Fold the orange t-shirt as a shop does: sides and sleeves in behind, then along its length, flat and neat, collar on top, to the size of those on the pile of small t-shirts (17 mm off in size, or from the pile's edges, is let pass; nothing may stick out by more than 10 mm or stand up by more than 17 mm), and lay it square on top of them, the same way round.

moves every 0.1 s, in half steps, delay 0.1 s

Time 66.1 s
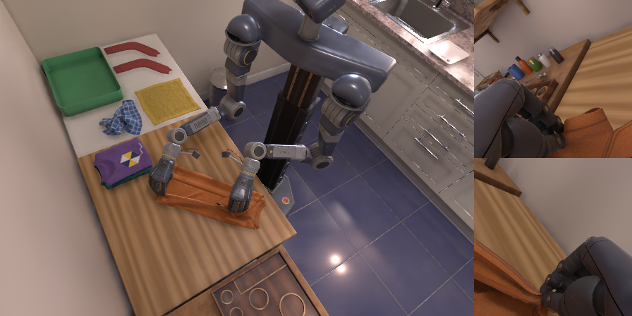C557 R450778383487591460472458414000t513543624i521550625m502549626r487547622l473549609e518747480 L520763362489594467528535589000t515459625i522448626m505449626r487453622l472451609e609747419

R496498483514500497500 L487506455512500496500
R496500483511500498500 L487512455512500496500
R496502483511500498500 L487514456514500497500
R496502483510500495500 L488516459512500496500
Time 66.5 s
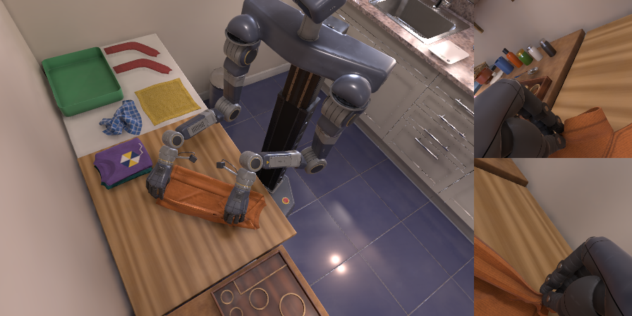C557 R449778379490595471471469409000t513543624i521550625m502549626r487547622l473549609e512746474 L516766351493597478530523593000t515459625i522448626m505449626r487453622l472451609e599747412

R496500483510500497500 L489516462510500497500
R498502489510500497500 L491518467510500497500
R499502491508500497500 L492518471508500497500
R499502491507500498500 L493520474507500498500
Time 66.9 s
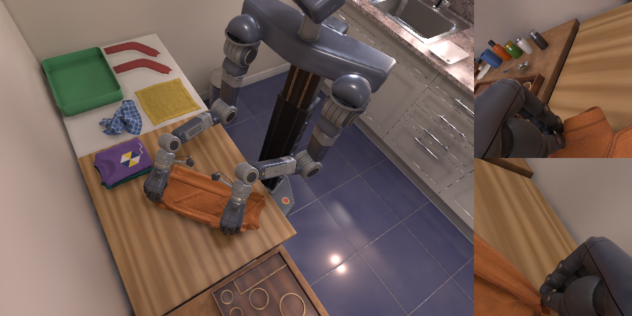C557 R448779376493597478470477407000t513543624i521550625m502549626r487547622l473549609e508745469 L514770343496599486530515594000t515459625i522448626m505449626r487453622l472451609e594746407

R499504491506500500500 L494522476506500500500
R498504493504500500500 L495522479504500500500
R500504494505500498500 L496522483505500498500
R500504496505500498500 L495518485
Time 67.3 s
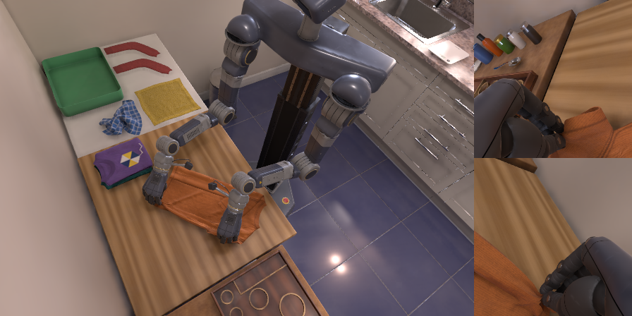C557 R447780374494598481470480407000t513543624i521550625m502549626r487547622l473549609e506745468 L513775339497599490530511595000t515459625i522447626m505449626r487453622l472451609e592745404

R500502496 L496516488503500499500
R501500498502500501500 L500510496
hold
R501498503500500500500
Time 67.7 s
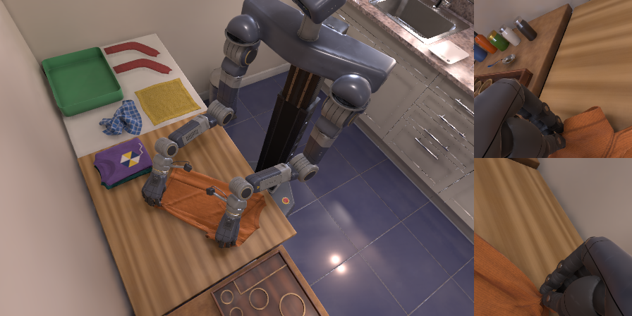C557 R447781373494599484470483406000t513543624i521550625m502549626r487547622l473549609e504744466 L512778337498600492531508595000t515459625i522447626m505449626r487453622l472451609e590745403

L502498501
hold
hold
R503498503497500501500 L502494507495500502500
R504496506493500502500 L506490513490500505500
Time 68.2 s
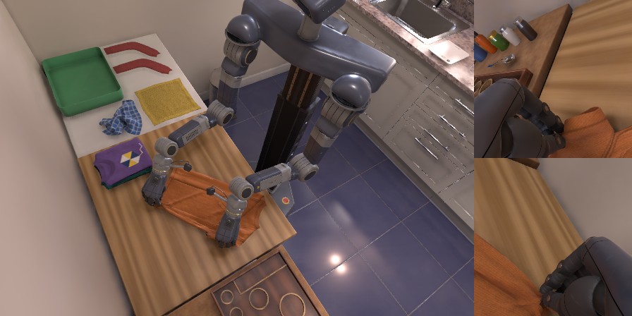C557 R447781373495598483470482406000t513543624i521550625m502549626r487547622l473549609e505744466 L512778337497600491530509595000t515459625i522447626m505449626r487453622l472451609e591745403

R503494510490500503500 L508488518488500504500
R505494510490500503500 L507486520486500503500
R505496510490500503500 L507486520483500504500
R505496510490500505500 L507488520483500504500
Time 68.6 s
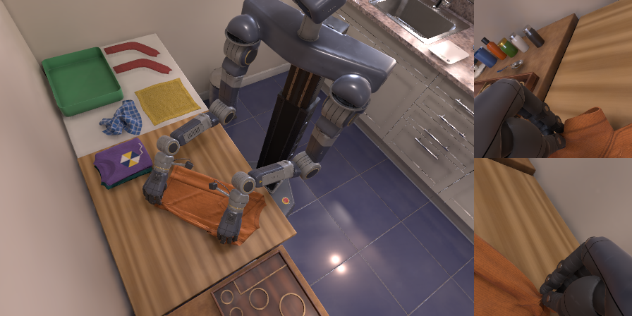C557 R448780375493597477470476407000t513543624i521550625m502549626r487547622l473549609e507745469 L513775340495598483530518594000t515459625i522447626m505449626r487453622l472451609e594746407

R505494510488500504500 L509488522485500505500
R504496512488500504500 L510486525485500507500
R506496513488500504500 L510488530483500506500
R506496513488500504500 L510490530483500504500
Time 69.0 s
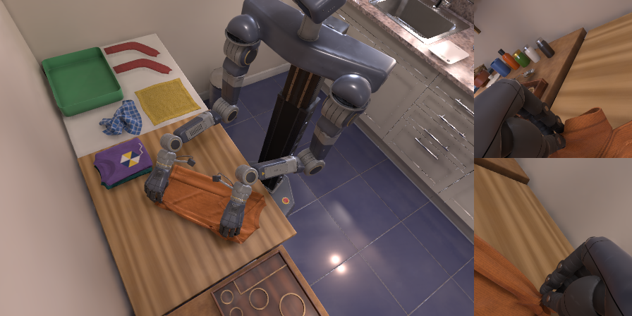C557 R448779377490594468471466410000t513543624i521550625m502549626r487547622l473549609e512746474 L514772345490595469529532590000t515459625i522448626m505449626r487453622l472451609e601747413

R505498515486500503500 L510490530483500504500
R505498515485500505500 L511492532483500506500
R505498515485500505500 L513494533485500505500
R507500515485500505500 L513492533485500505500
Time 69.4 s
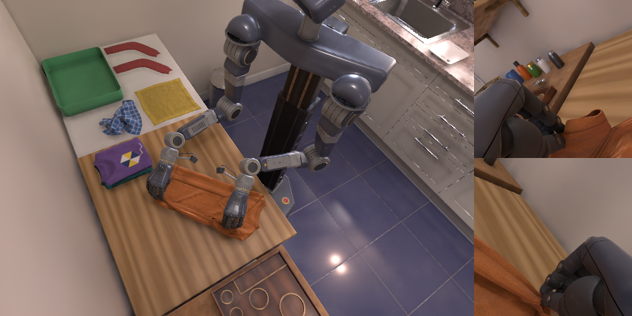C557 R449779379487590458473456414000t513543624i521550625m502549626r487547622l473549609e516747478 L517770351486589457527545585000t515459625i522448626m505449626r487453622l472451609e608747418

R507500515486500503500 L513494535485500505500
R505498515486500503500 L513498535486500503500
R505500515488500504500 L511500532488500504500
R505502515490500505500 L511502532488500504500
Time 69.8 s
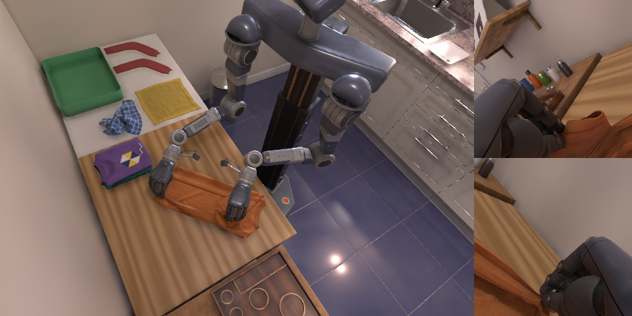C557 R450778382484584449474446420000t513543624i521550625m502549626r487547622l473549609e520747482 L519769358483584448526555579000t515459625i522448626m505449626r487453622l472451609e613746421

R505502515490500503500 L511506532490500503500
R506502513490500503500 L511508532490500503500
R506506513490500503500 L510510530490500503500
R504506512492500503500 L511514528492500503500
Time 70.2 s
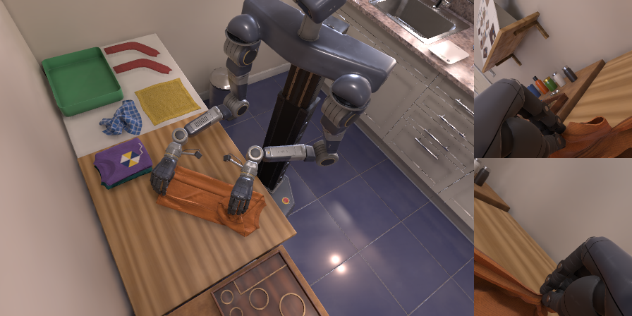C557 R451779385482580443475440424000t513543624i521550625m502549626r487547622l473549609e523747484 L521770365481579441524562575000t515459625i522448626m505449626r487453622l472451609e617745422

R505504510493500502500 L510514525495500502500
R507506511493500502500 L508514524495500502500
R504506512493500502500 L509512522495500502500
R502504511493500502500 L509512521496500500500
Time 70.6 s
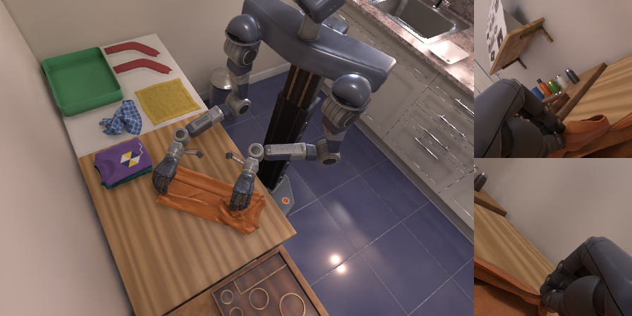C557 R452780387480576439476436427000t513543624i521550625m502549626r487547622l473549609e525747485 L523773370479575438523566572000t515459625i522448626m505449626r487453622l472451609e619745423

R503504510495500502500 L507514520496500500500
R505506508495500502500 L506514517496500500500
R505506508 L505514515497500501500
R503504508497500501500 L506512513497500501500
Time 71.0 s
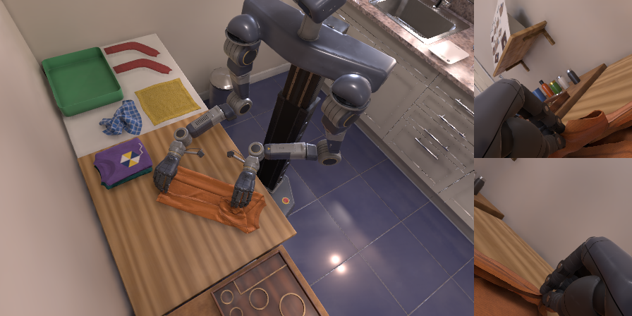C557 R452782389479574436477432430000t513543624i521550625m502549626r487547622l473549609e526747486 L524776374479573435523568569000t515459625i522448626m505449626r487453622l472451609e619745422

R504504506496500500500 L504512512497500501500
R502504505 L505512510
hold
R502498501499500502500
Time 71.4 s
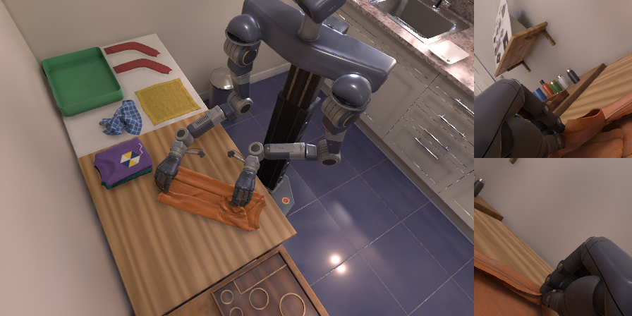C557 R452783390479572434477431431000t513543624i521550625m502549626r487547622l473549609e526747486 L525779376479572434522569569000t515459625i522448626m505449626r487453622l472451609e619745422

hold
hold
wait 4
R503500503 L501500503
R503500508 L502502505
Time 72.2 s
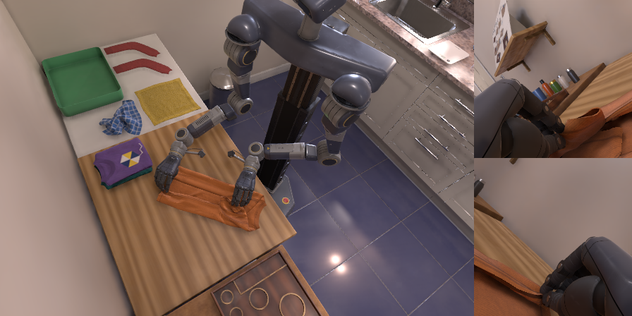C557 R452783390478572434478431432000t513543624i521550625m502549626r487547622l473549609e527747486 L525779376479572434522569569000t515459625i522448626m505449626r487453622l472451609e619745422

R503500510 L503504508
R503500510 L503504508
R505500510 L503504508
R505500510 L503504508
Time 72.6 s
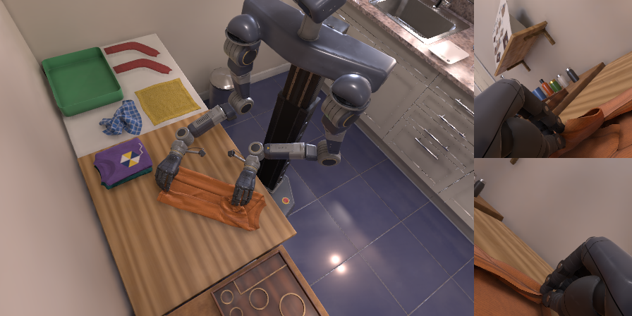C557 R453783392478572434478431432000t513543624i521550625m502549626r487547622l473549609e528746487 L525780378479572434522569569000t515459625i522448626m505449626r487453622l472451609e619745422

R505500510 L503504508
R503500510 L503504508
R503500508 L503504508
R504500506 L504504506
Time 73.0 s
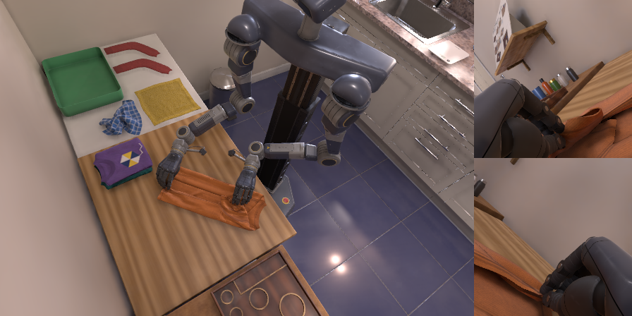C557 R454783394478572434478431432000t513543624i521550625m502549626r487547622l473549609e529746488 L526781379479572434522569569000t515459625i522448626m505449626r487453622l472451609e619745422

hold
hold
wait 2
R501498503t505529486i499486493m503492495r500502500l499502500 Lt504470485i497518492m499508495r500498500l499498501
Rt504511494i500499498m502502498r499511501l498508501 L501498503t502488494i498504497m499497498r499489501l498492501
